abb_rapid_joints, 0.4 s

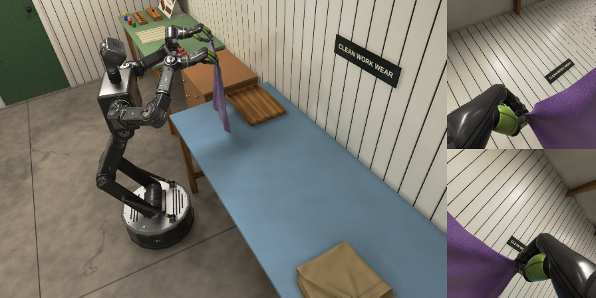R joints 117 45 -79 111 42 -67 67, 560 -120 592, 76 11 -64, 64 10 76, 0, tips 14 40 124, 22 49 125, 3 49 125, -13 47 122, -28 49 110. L joints 92 36 -47 111 33 -82 48, 562 142 591, 76 -10 -64, -64 8 -77, 0, tips 16 -37 124, 21 -50 125, 6 -45 124, -13 -47 122, -28 -49 109. Torso joints 460. Base. Camera 488 -1691 1419, 3 74 -67, 99 -12 -9
T_ROB_R: MoveAbsJ [117.4,44.8,-79.5,110.8,42.3,-67.3,67.5], vmax, fine, tool0;
T_ROB_R: g_MoveTo 0.0;
T_ROB_R: Set_thumb [14.4,40.2,124.2];
T_ROB_R: Set_index [21.7,49.5,125.4];
T_ROB_R: Set_middle [3.1,48.8,125.2];
T_ROB_R: Set_ring [-12.6,47.1,122.0];
T_ROB_R: Set_little [-27.9,48.8,109.6];
T_ROB_L: MoveAbsJ [92.4,36.0,-46.5,111.0,32.7,-81.8,48.4], vmax, fine, tool0;
T_ROB_L: g_MoveTo 0.0;
T_ROB_L: Set_thumb [16.1,-36.8,123.7];
T_ROB_L: Set_index [21.2,-49.9,125.4];
T_ROB_L: Set_middle [5.5,-44.6,124.2];
T_ROB_L: Set_ring [-12.8,-46.6,121.8];
T_ROB_L: Set_little [-28.1,-49.1,109.4];
Set_torso [460.3];
Set_base [0.0,0.0,0.0];

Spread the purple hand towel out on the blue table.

T_ROB_R: MoveAbsJ [117.2,45.1,-79.5,110.8,42.3,-67.0,67.4], vmax, fine, tool0;
T_ROB_R: Set_thumb [18.7,71.4,108.4];
T_ROB_R: Set_index [18.7,30.9,116.5];
T_ROB_R: Set_middle [4.7,40.0,120.3];
T_ROB_R: Set_ring [-12.6,47.5,122.0];
T_ROB_R: Set_little [-27.9,48.7,109.6];
T_ROB_L: MoveAbsJ [92.5,35.6,-46.8,110.7,32.5,-81.9,48.4], vmax, fine, tool0;
T_ROB_L: Set_thumb [18.6,-65.5,110.1];
T_ROB_L: Set_index [19.0,-31.1,116.2];
T_ROB_L: Set_middle [5.1,-39.3,120.1];
T_ROB_L: Set_ring [-12.8,-47.3,121.8];
T_ROB_L: Set_little [-27.9,-49.4,109.4];
Set_base [16.8,-58.2,2.4];
